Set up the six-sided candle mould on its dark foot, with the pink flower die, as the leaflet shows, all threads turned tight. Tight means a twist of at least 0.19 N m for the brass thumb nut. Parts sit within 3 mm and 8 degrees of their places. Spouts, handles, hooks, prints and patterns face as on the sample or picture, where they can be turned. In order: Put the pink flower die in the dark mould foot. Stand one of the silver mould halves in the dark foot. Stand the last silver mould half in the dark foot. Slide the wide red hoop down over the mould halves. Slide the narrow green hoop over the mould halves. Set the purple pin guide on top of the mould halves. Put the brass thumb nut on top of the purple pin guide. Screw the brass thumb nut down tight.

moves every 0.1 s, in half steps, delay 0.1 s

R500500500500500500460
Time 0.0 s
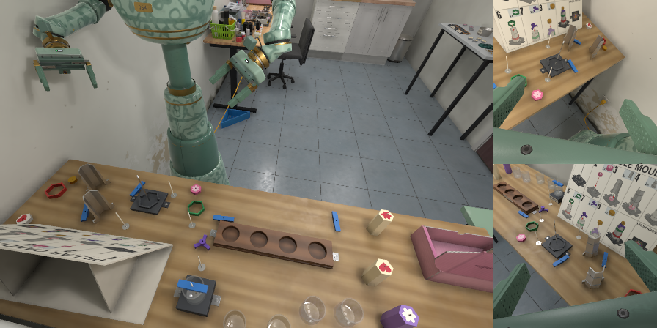C546 R370587413547548426425478438110e356551525 L481585406424554464449485584110e533537496

R504498500500494504460 L500506508504500502500
R512496500498486510460 L502518520510498504500
R522494497494476518479 L505534536518496510500
R530492499493466526500 L507546550526496513500
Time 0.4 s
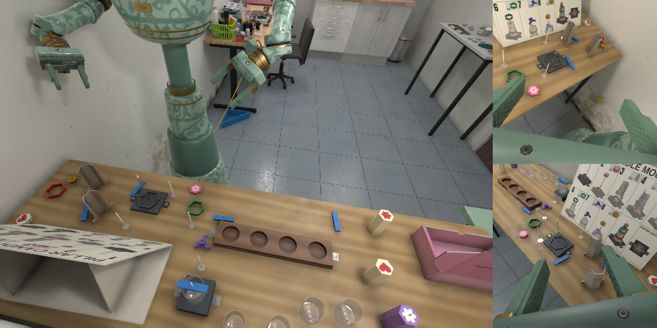C546 R373586413550550430433471431050e354551523 L482590410423554467448476582110e533536497

R534490499491454534500 L508556568532494517500
R534488499489446542500 L506564584539490523500e489500524
R494506500502500496500 L487482476492502494500e500502494 B500500500
Le510502480
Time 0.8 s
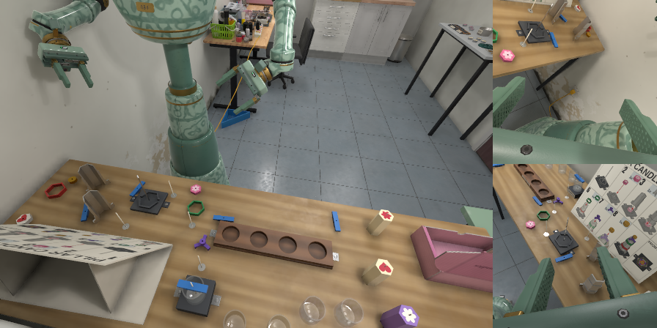C546 R376586413553553434443465426050e351551521 L483600423418551474449454573110e532536501

R496502500500500500500
hold
hold
hold
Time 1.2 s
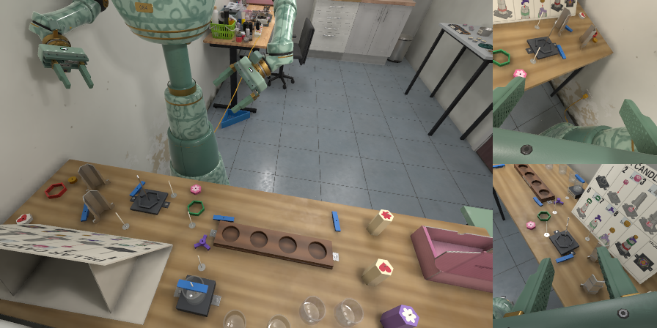C546 R377586413554553434443465426050e352551521 L483594415421553470448467579110e533536498

R496498500498498502500
R500494496494492508500
R506488490488484514500
R510480482481476522500e493502478
R511476472475468529500e491502472
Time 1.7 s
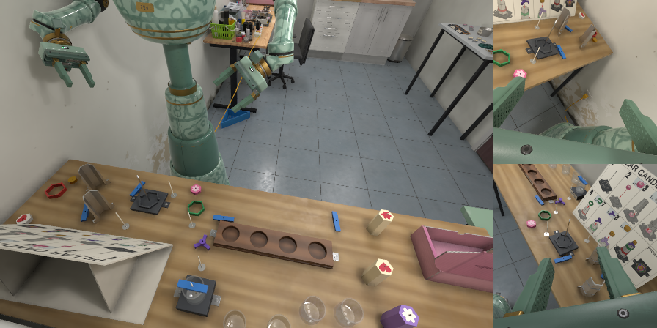C546 R379584412555553435452456424050e351551519 L484593415420553470449468580110e533536498

R517474470471462535500e487502464
R492502498500500500500
hold
hold
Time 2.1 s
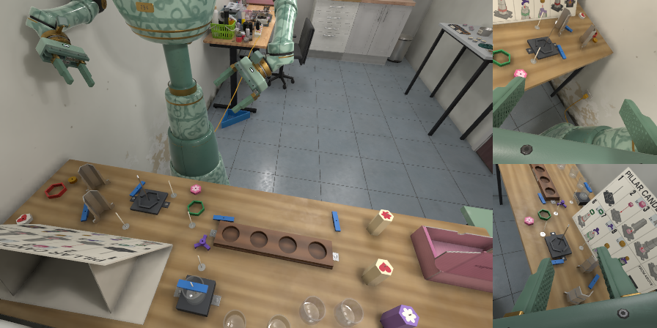C546 R381582410556553436462448424050e351551518 L483594415421553470449468579110e533536498

hold
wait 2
Re512502500
R492500500e520504500
Re522506499
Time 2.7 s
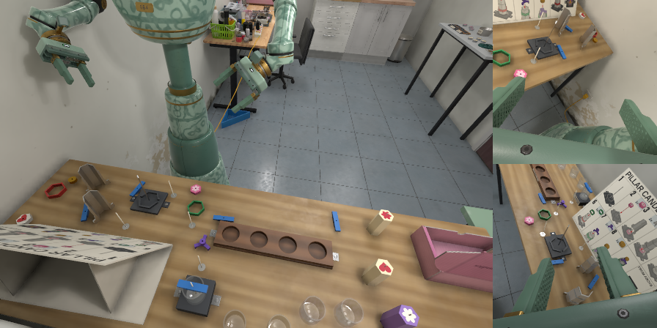C546 R380582410556552436462448424050e353552517 L482593415421553470448468579110e533536498

R504500500
hold
hold
hold
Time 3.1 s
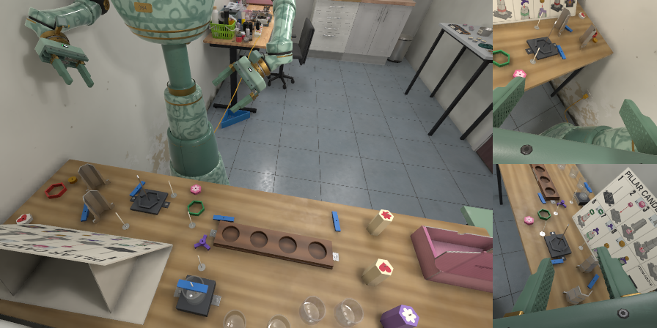C546 R381582410556552436462448424050e354552517 L482593415421553470448468579110e533536498

hold
B500501500
B500505501
B499510501
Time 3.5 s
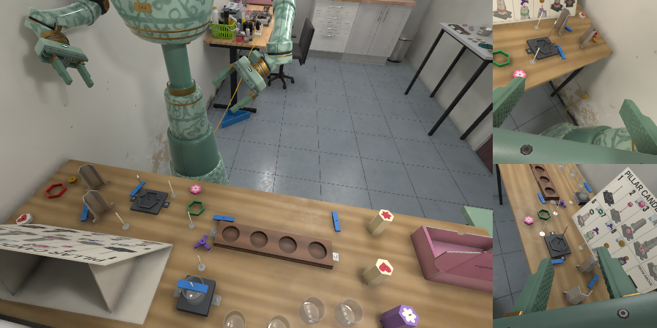C546 R380582410556552436462448424050e355552517 L482593415421553470448468579110e533536498

B498515501
B498519502
B498524502
B497528502
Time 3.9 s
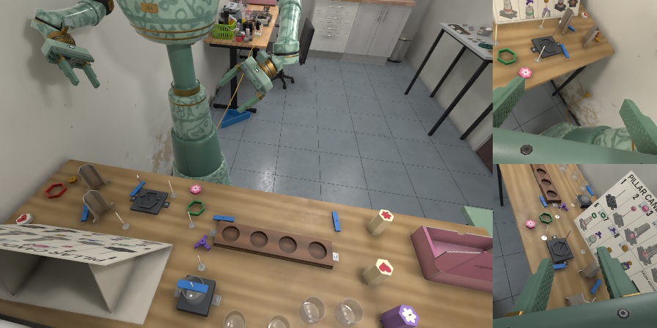C546 R387582409557552436462448423050e360552516 L489593414421553470448468579110e539536498

B497531503
B496534504
B496538504
B496540503
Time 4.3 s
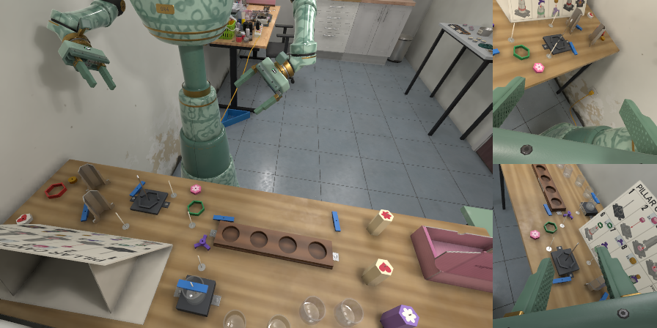C546 R403582406557552437463448423050e378552513 L505593413421553469447468579110e556536497

B496542503
B496543504
B496544505
B495544504
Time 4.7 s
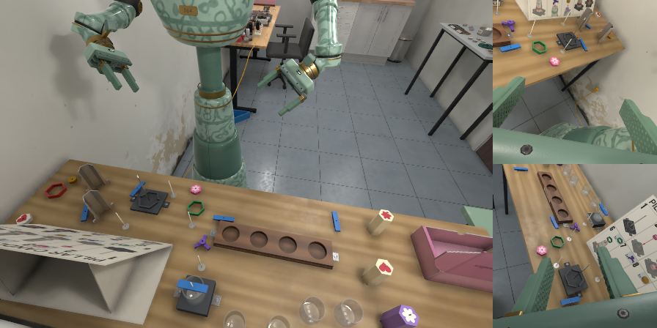C546 R422582404558552438464448423050e396552510 L524593411422553468446468578110e575536496

B495544504
B496543504
B496542504
B496541504
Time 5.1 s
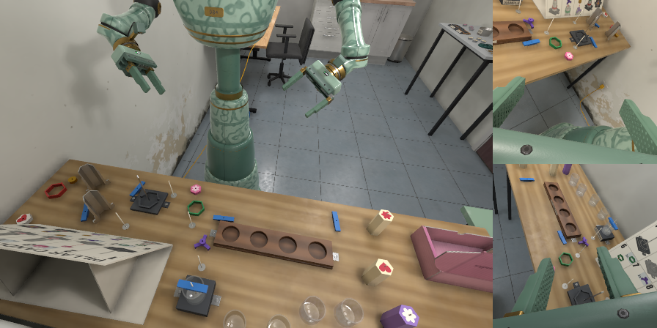C546 R440582402559552438465448422050e410552508 L542593410422553467446468577110e589536495

B496538503
B496535503
B497532503
B497528503
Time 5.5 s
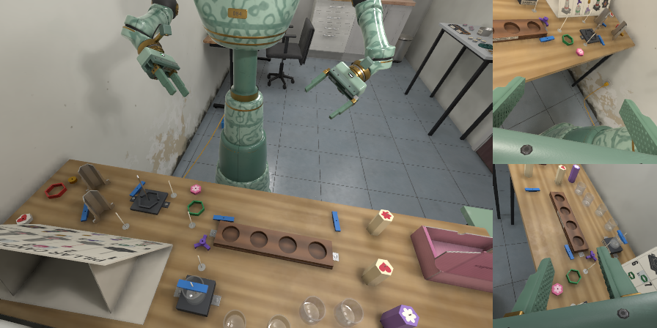C546 R458582399559553439466448422050e427552505 L559593409422553466445468577110e606536495

B497525502
B498521502
B499516502
B499511501
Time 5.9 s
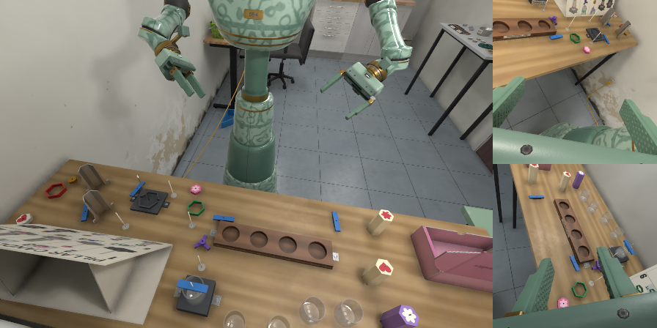C546 R470582398560553439466448422050e439552504 L572593408422553466444468576110e618536494

B499507500
hold
hold
R500496500494494506500 L492512506504492506500
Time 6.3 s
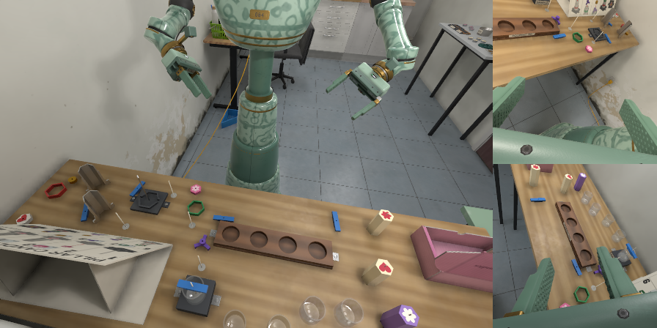C546 R473582398560552439466448422050e441552504 L574593408423553466444468576110e620536494

R502494500488486514500 L488528514510484512500
R504490500481478522500 L487546524516476516500
R504488502475470531500 L485562534522470519500
R504486502469460539500 L485578548533462521500
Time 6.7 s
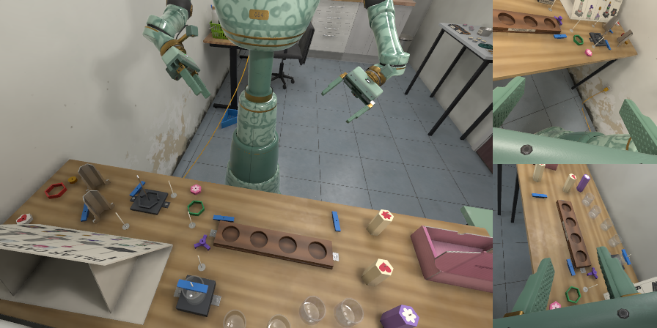C546 R473581398560553441479439424050e438552503 L572599411422550461439458568110e615538497

R504484500463454543500 L489592560539458525500e441518529
R506484500461452545500 L500596566543458525500e446516519
R506484502461450547500 L514598568547460523500e462514505
R504486500461450547500 L533598561546460519500
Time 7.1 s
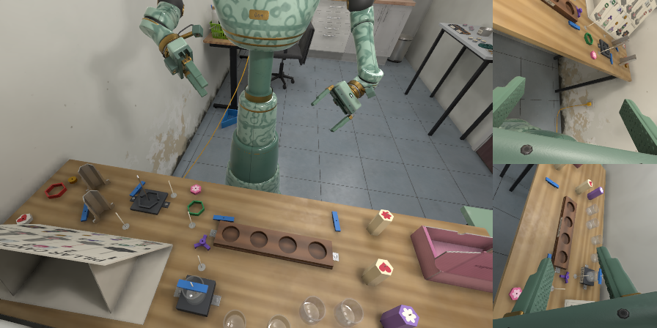C546 R474578398562558446530420448050e429550498 L570620425427548452435429528110e602543502

R504488500463448545500e471490477 L549598555544462511500
R504488500463448545500 L551600555542464497500
R500488498463448545500 L543604561542468485500
R498490498463448545500 L532604573539472473500
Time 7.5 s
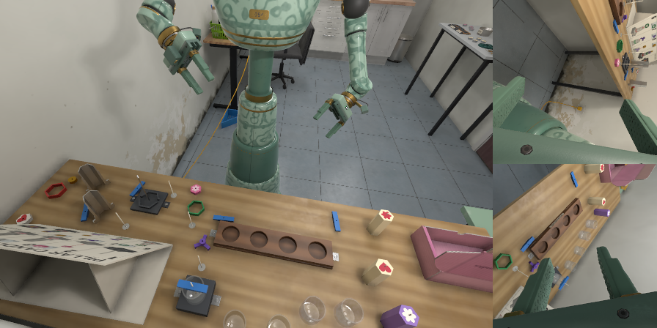C546 R475575398560564452569428490050e423547493 L579642437438561450437424485110e598546497

R496492498465448545500 L522596579537478465500
R496490496465446545500 L514580580531484463500
R494490494465446547500e477486469 L510560570523488465500
R492490492467446547500e479486468 L503542556517492474500
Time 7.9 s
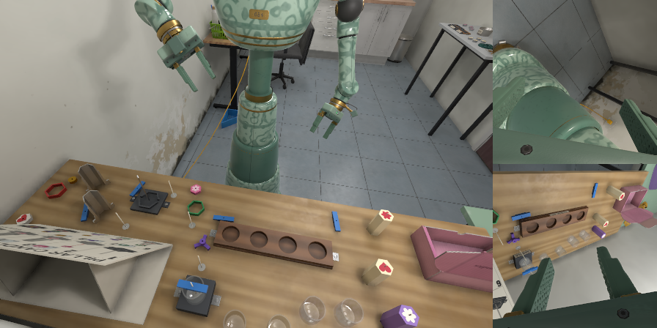C546 R474573397555571457583458537050e417544487 L583661453462583460426447459110e592547499

R490490490469446547500e477484465 L503526540512494480500
R488488488469446547500e479482464 L503514522
R486486486471446547500e481482464 L500504508502500496500
R484484482471446547500 L500500500
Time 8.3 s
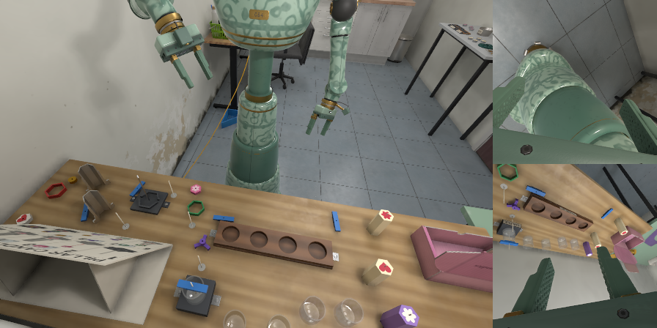C546 R471571395545579459567500574050e412540479 L584666460474590464422458453110e590547500

R482482480471446549500
R479480478473446551500
R479476476475448549500
R477470473475448551500
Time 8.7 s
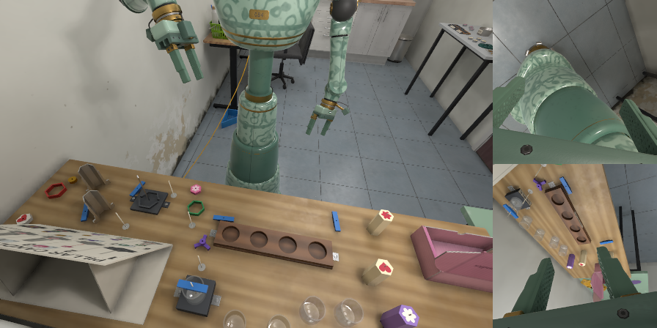C546 R467567390532585458526535590050e409535470 L584666460474590465422459453110e590547500

R477466471475448553500
R479462468477448553500e495478460
R479458466477448553500
R481450464477448555500
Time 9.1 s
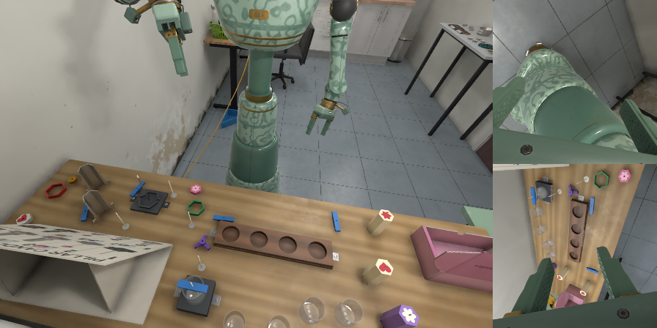C546 R463560384516586452473551582050e407530461 L584666460474590465422459453110e590547500

R483446466479448555500
R487440466481448554500
R491436466481448554500
R495434470481448554500
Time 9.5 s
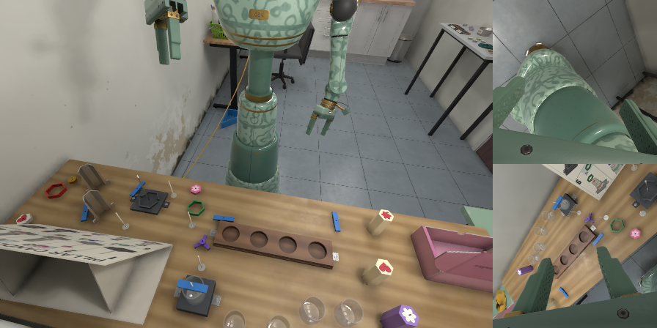C546 R459547376502581442426540554050e405522452 L584666460474590465422459453110e590547500

R499434476483450552500
R504442482485456546500
R508452488489462538500
R506464492493470528500
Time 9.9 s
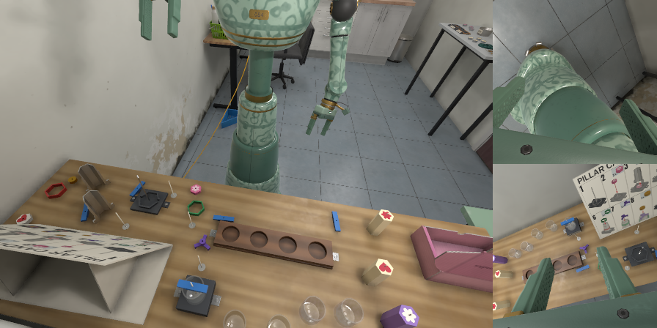C546 R459535372496574433404515522050e404516448 L584666460474590465422459453110e590547500

R506474496494478518500
R504486498498490510500
hold
R500500500500500500500
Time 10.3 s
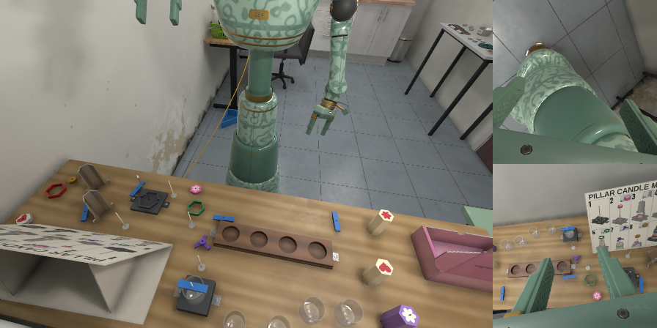C546 R460530370496571429400500506050e404513445 L584666460474590465422459453110e590547500

hold
hold
hold
R500502500 L500504500
R500508500e500510500 L500510500e500510500
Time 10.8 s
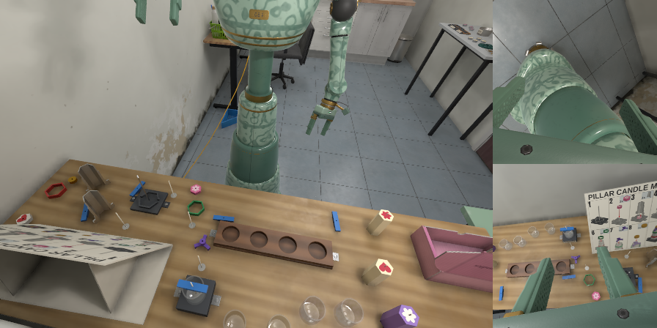C546 R460530370496571429400500505050e404513445 L584666460474590465422459453110e590547499

R500516500e498516500 L498516500e502516504
R500524502e496520498 L500522500e502524504
R500528502e496522498 L502528502e500528502
R500534500e496528498 L500534500e500536500
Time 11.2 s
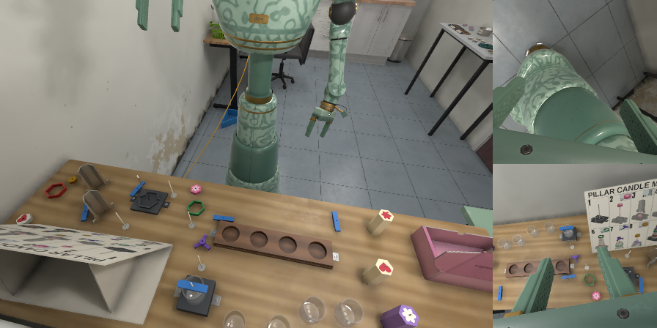C546 R460534370496571429400500506050e403517445 L584670460474590465422459453110e590552500

R500540500e496534498 L500542500e498542496
R500546500e496538500 L500548500e494546492
R502552500e496540502 L500552500e492550486
R500548500e498540500 L500548500e494546490
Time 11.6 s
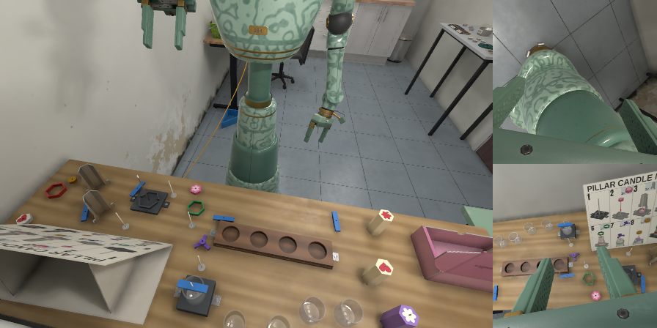C546 R460544370496571429400500506050e403525445 L584680460474590465422459453110e589562498

R500544500e498540500 L500544500e498544496
R500540500e498538500 L500542502e500542502
R500540500e498538498 L500540502e502540502
R500540500e498538500 L500540502e500540500
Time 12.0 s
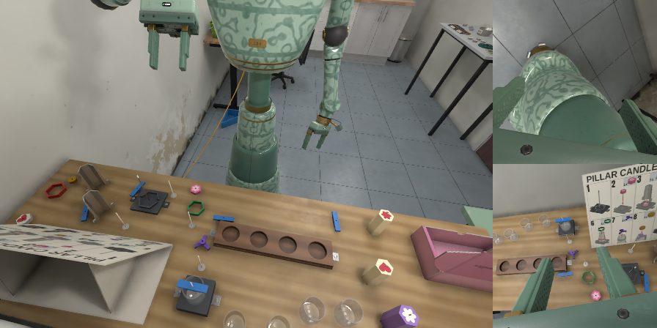C546 R460554370496571429400500506050e402534445 L583690460474590465422459453110e589572497

R500542500e498538500 L502542500e498542498
R500542500e498538498 L500542500e498542498
R500540500e498540498 L500540500e500540500
R500538502e498538498 L500538500e502538502
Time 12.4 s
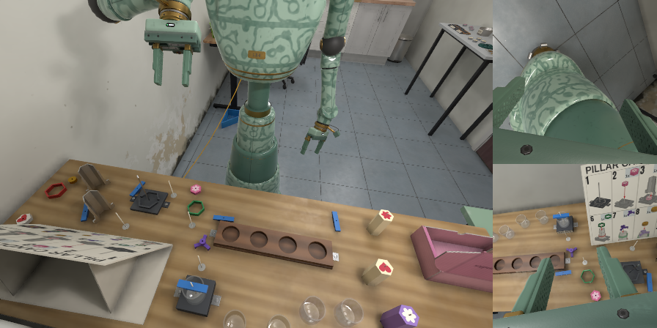C546 R460562370496571429400500506050e402540445 L584698460474590465422459453110e588579497

R500542502e498538498 L500542500e500542498
R500542500e498540498 L500540500e500542500
R500538498e498540498 L500538500e500540502
R500542500e498540498 L502542502e498542496
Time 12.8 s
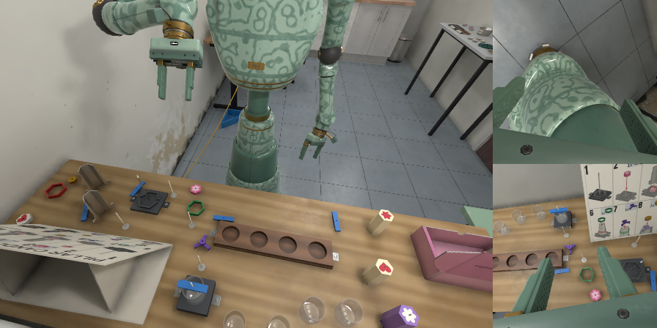C546 R460571370496571429400500506050e401549444 L583707460474590465422459453110e588587497

R500542500e498540498 L500542502e498542496
R500540500e498538498 L500540500e498540498
R500538500e498538496 L500538500e498540500
R500538500e498538496 L500540500e500540500
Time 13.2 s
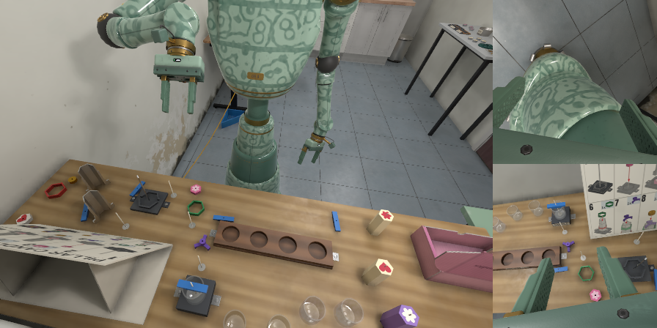C546 R460581370496571429400500506050e401559444 L584717460474590465422459453110e588599496

R502542500e498542496 L500542500e498542496
R502542500e498540498 L500542500e498540496
R500540502e496540496 L500540500e498540500
R500542502e496542496 L500540500502500500500e500540500
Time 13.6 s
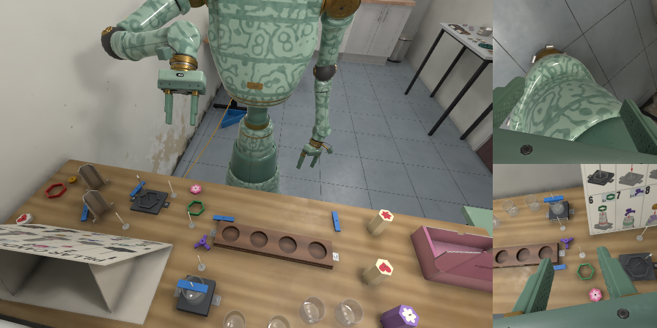C546 R460589370496571429400500505050e401566443 L584725460474590465422459453110e588605496

R500540500e498540496 L500540502e500540500
R500540498e498540496 L500540500e498540496
R500538500e496538496 L500538500e498538498
R500538500e496538496 L500538500e498538496
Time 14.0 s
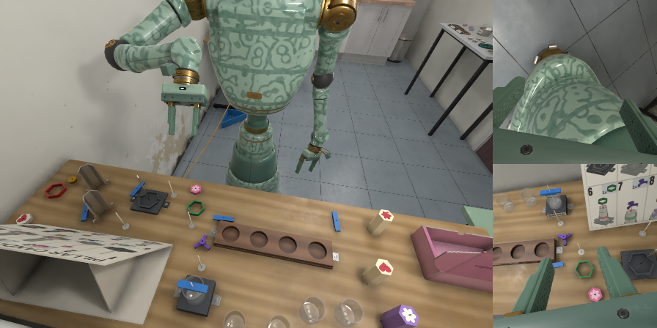C546 R460598370496571429400500505050e400575442 L584734460474590466422459453110e587614495

R500540500e496540496 L500540502e496540494
R500540500e496540496 L500540502e496540494
R500538500e496540494 L500538502e498538498
R500540500e496540494 L500540500e498540496
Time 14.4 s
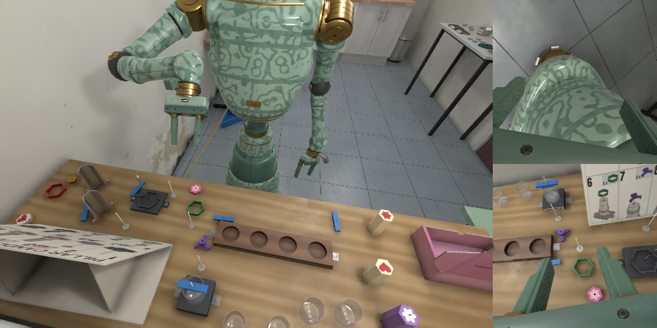C546 R460607370496571429400500505050e399585440 L584743460474590466422459453110e587625494

R500540500e496540494 L500540500e498540496
R500540500e496540494 L500540500e496540494
R500538502e496540494 L500538500e496540494
R500538502e496538492 L500538500e498538494
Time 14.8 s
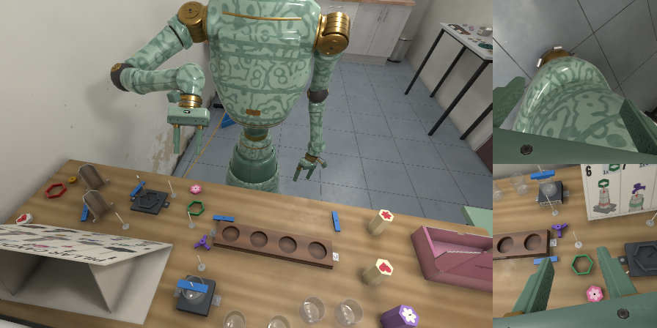C546 R460616370496571429400500506050e398594439 L584752460474590466422459453110e586633493

R500538500e496538492 L500538498e498538496
R500536500e496538490 L500536498e498536502
R500526500e496534486 L500528500e500530512
R500520500e496526490 L500522502e500524508
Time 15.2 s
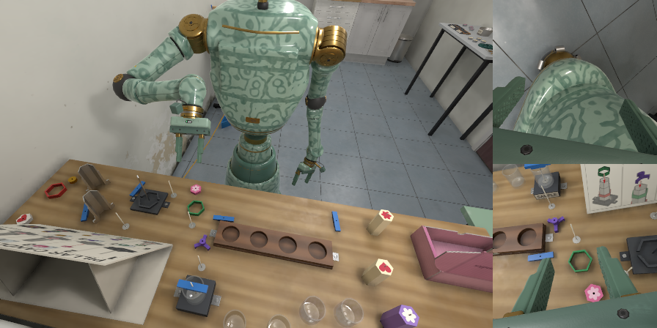C546 R460624370496571429400500506050e398602437 L584760460474590466422459453110e586641494

R502514502e498514494 L500514500498500500500e500516500
Re498504498 L500508500e498508496
hold
L500500500
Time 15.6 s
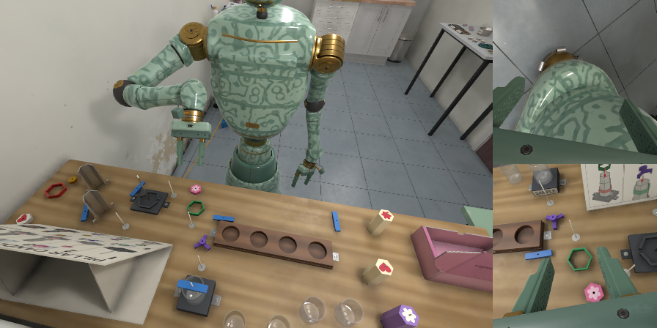C546 R460626370496571429400500506050e397604436 L584763460474590465422459453110e586643494

L500500500
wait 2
R498508502
R498518504502498500500
R498534508504496500500
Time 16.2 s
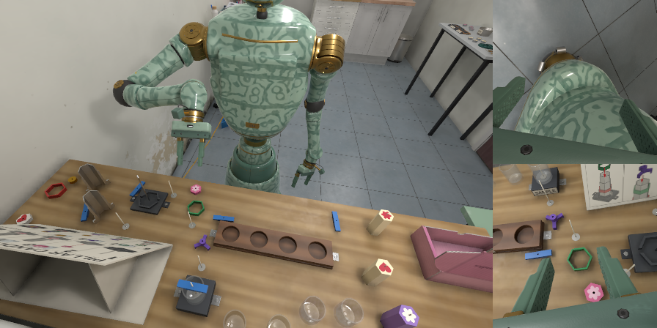C546 R460627370496571429400500506050e397604436 L584763460474590465422459453110e586643493

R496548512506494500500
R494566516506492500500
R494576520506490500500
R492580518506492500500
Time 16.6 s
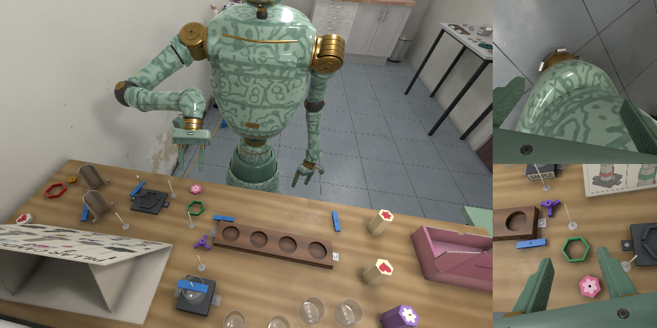C546 R459639373499574432400500500050e395609443 L584763460474590465422459453110e585643493

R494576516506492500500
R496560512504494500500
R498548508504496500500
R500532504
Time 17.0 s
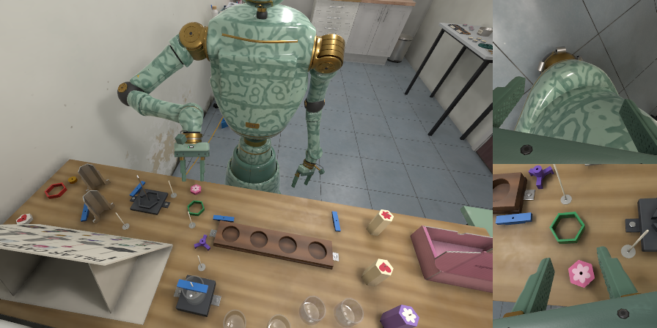C546 R458654376503576435400500495050e394612448 L584763460474590465422459453110e585643493

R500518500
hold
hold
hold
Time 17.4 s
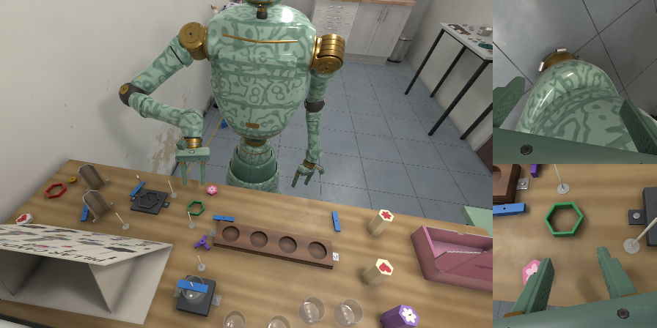C546 R458658376503577436400500495050e394613449 L584763460474590465422459453110e585643493

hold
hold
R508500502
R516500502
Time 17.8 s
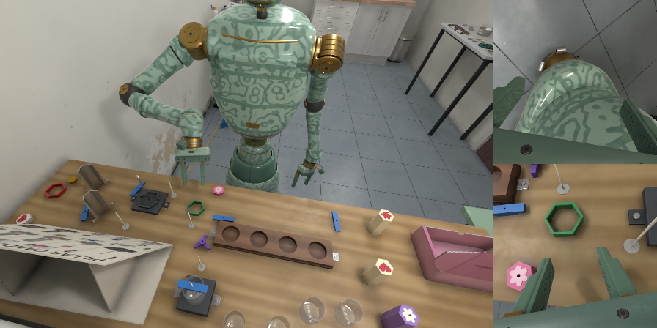C546 R458658376503577436400500495050e394613449 L584763460474590465422459453110e585643493

R530500499
R542498497
R556498497
R564500498
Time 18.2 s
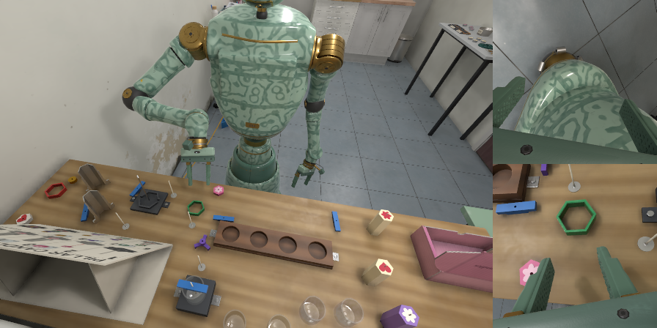C546 R464658376503577436400500495050e398616445 L584763460474590465422459453110e585643493

R560500499
R548498499
R534498499
R520500500
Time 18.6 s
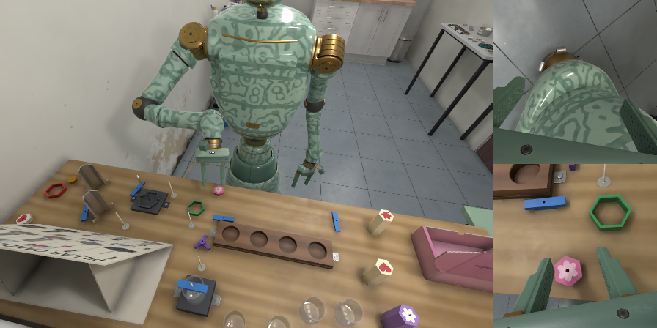C546 R477658376503577436400500495050e408621438 L584763460474590465422459453110e585643493

R510500500
hold
hold
hold
